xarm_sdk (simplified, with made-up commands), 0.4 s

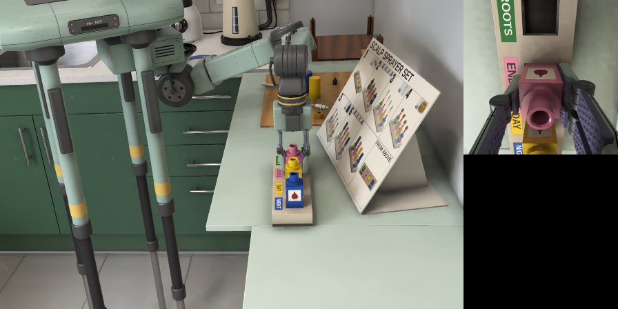R 330 -513 961, 0 0 -100, 88 -47 0, 35. Base. Camera -245 -1577 1585, 33 83 -44, 91 -40 -7
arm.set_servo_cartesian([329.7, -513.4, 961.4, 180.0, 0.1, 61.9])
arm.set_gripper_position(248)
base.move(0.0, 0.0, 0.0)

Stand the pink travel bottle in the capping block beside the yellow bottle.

arm.set_servo_cartesian([329.6, -513.5, 961.7, 180.0, 0.1, 61.9])
arm.set_gripper_position(384)
